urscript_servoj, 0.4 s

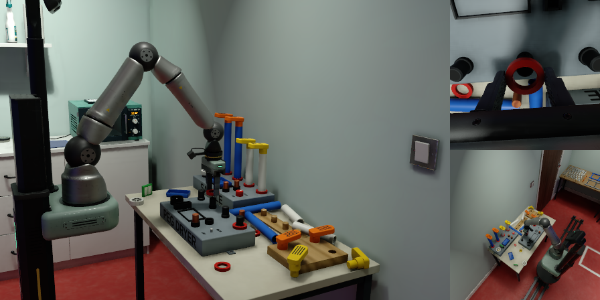R joints -7 30 -16 115 13 37 -17, 499 -47 130, 0 0 -100, 0 100 0, 49. Torso joints 517. Base. Camera -244 -1531 662, 46 86 -22, 88 -47 2
servoj([-0.1227, 0.5229, -0.2717, 2.0002, 0.2229, 0.6471, -0.2911])
rq_move(142)
set_torso([0.517])
set_base([0.000, 0.000, 0.0000])

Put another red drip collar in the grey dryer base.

servoj([-0.1042, 0.6052, -0.2439, 2.0039, 0.2454, 0.5609, -0.3049])
rq_move(148)
